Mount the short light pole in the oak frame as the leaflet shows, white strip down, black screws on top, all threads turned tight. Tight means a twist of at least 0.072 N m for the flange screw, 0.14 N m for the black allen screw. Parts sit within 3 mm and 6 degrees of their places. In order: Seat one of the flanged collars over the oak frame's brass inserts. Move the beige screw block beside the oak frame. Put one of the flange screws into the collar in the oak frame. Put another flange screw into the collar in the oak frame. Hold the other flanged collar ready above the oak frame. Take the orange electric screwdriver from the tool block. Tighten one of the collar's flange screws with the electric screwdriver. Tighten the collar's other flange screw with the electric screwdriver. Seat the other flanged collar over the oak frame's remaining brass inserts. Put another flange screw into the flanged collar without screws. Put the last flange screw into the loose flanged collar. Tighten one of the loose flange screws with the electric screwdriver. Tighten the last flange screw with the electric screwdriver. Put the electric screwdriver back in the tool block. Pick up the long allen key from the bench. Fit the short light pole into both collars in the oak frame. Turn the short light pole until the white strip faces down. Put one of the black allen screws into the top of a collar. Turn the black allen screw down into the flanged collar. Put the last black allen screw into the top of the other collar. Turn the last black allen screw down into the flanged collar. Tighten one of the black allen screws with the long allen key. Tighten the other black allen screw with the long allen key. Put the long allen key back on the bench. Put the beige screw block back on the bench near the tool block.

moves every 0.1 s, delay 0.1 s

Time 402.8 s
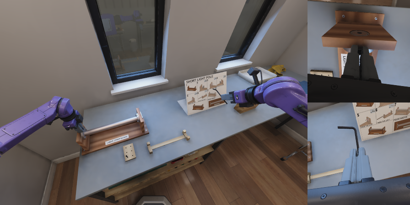C545 R584596349483571569597500524003e631577239 L389653338500600500488500599007e367585258 E500545

L500500500500563500500
L500500500500563500500
L500500500500563500500
L500500500500563499500
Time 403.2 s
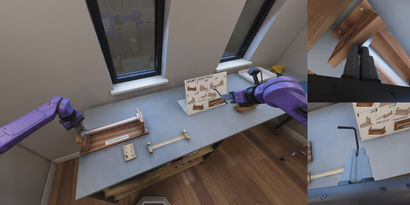C545 R584596349483571569597500524003e631577239 L389653338500600500565501576007e367585258 E500545

L500500500500563499500
L500500500500563500500
L500500500500563500500
L500500500500564500500e500500499
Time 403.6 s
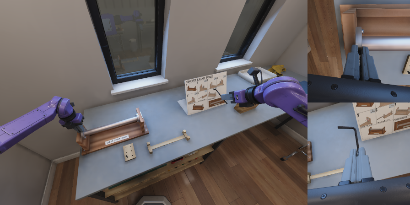C545 R584596349483571569597500524003e631577239 L389653338500600500600500505007e367584258 E500545

L500500500500564500500
L500500500500563500500
L500500500500563499500
L500500500500563499500
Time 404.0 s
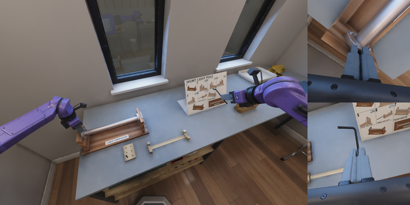C545 R584596349483571569597500524003e631577239 L389653338500600500571500430007e367584258 E500545

L500500500500563500500
L500500500500563500500
L500500500500563500500e501501501
L500500500500563500500
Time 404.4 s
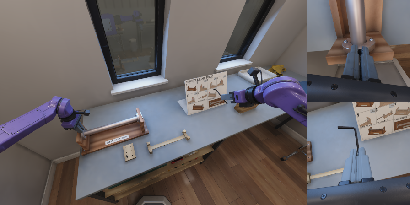C545 R584596349483571569597500524003e631577239 L389653338500600500497500400007e367582259 E500545

L500501500500563500500
L500501500500563500500
L500501500500559500500
L500501500500540500500
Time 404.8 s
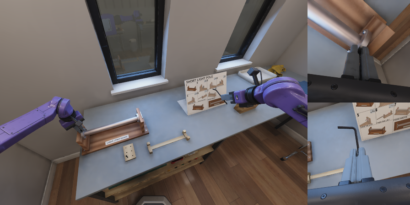C545 R584597349483571569597500524003e631577239 L388653338500600500425500434007e367583259 E500545

L500500500500519500500
hold
hold
hold
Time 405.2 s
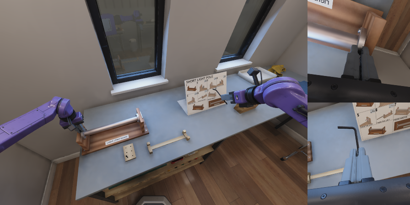C545 R584597349483571569597500524003e631577239 L389653338500600500410500456007e367582259 E500545

L500500500500500500513
hold
hold
hold
L501497500500499500506
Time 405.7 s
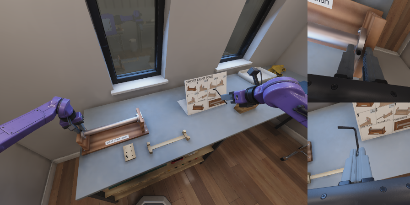C545 R584597349483571569597500524003e631577239 L389653338500600500410500456020e367582259 E500545

L502491500500498500500
L508485499500493499508
L515482499499486498500
L524484498499478498500
